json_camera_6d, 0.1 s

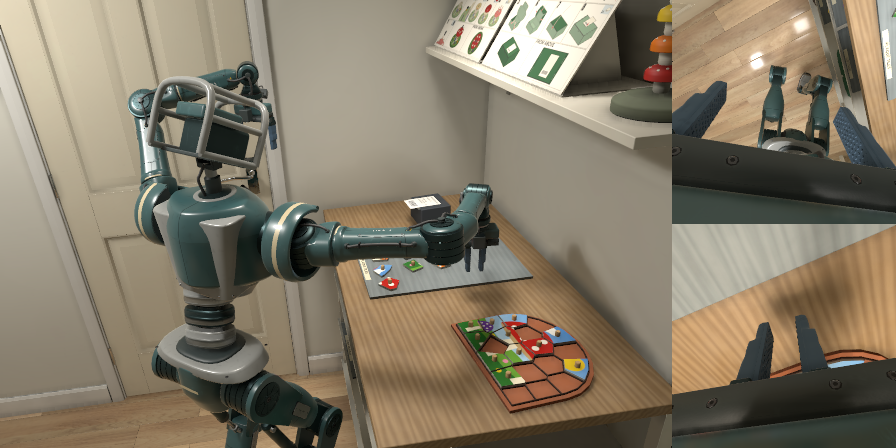R 378 116 1392, 7 90 43, 100 -5 -7, 24. L -238 -246 1553, 7 89 44, 85 17 -49, 110. Base. Camera 834, -7 -89 -44
{"right": {"position": [0.378, 0.116, 1.392], "rotation": [0.039, -0.431, 0.902, 0.997, -0.050, -0.067], "gripper": 0.024}, "left": {"position": [-0.238, -0.246, 1.553], "rotation": [0.514, -0.413, 0.752, 0.854, 0.171, -0.491], "gripper": 0.110}, "base": [0.000, 0.000, 0.000]}

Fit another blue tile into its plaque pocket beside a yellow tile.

{"right": {"position": [0.360, 0.097, 1.439], "rotation": [0.038, -0.435, 0.900, 0.997, -0.049, -0.066], "gripper": 0.024}, "left": {"position": [-0.238, -0.247, 1.553], "rotation": [0.514, -0.413, 0.752, 0.854, 0.170, -0.491], "gripper": 0.110}, "base": [0.000, 0.000, 0.000]}
